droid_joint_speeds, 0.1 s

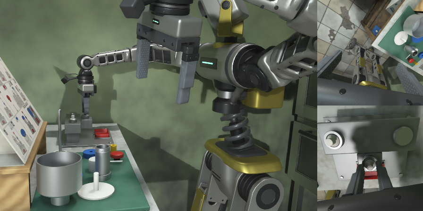R joints 100 70 -110 81 94 -80 3, 452 -466 124, 0 -1 -100, 14 -99 1, 24. L joints 146 72 -124 93 -58 104 -136, 380 375 351, 0 -25 -97, 34 -91 24, 110. Torso joints 474. Base. Camera 544 894 416, -29 -94 -19, -96 29 4

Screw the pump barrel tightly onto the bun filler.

[0.23, 0.06, 0.15, 0.17, -0.01, -0.36, 0.03, 0.78, 0.00, 0.00, 0.00, 0.00, 0.00, 0.00, 0.00, 0.00, 0.000, 0.000, 0.000, 0.00]
